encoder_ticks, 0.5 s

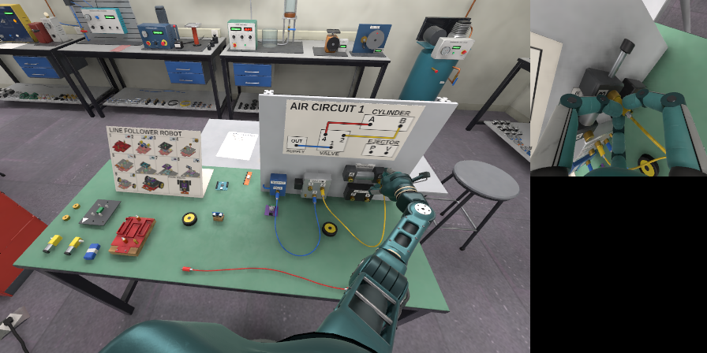R joints 6 47 44 85 -41 95, 791 71 172, 61 42 -67, -55 -38 -74, 6, tips 0 -3 128, 13 7 137, -14 8 137. Torso joints 716. Base. Head 41 46. Camera 89 50 772, 53 45 -72, 65 -76 0
2112,2584,2549,3013,1586,3127,6,0,-3,128,13,7,137,-14,8,137,716,0,0,2048,2510,2570

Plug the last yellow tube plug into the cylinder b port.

2116,2575,2567,3015,1580,3130,9,0,-6,129,14,7,137,-15,8,137,716,0,0,2049,2510,2570
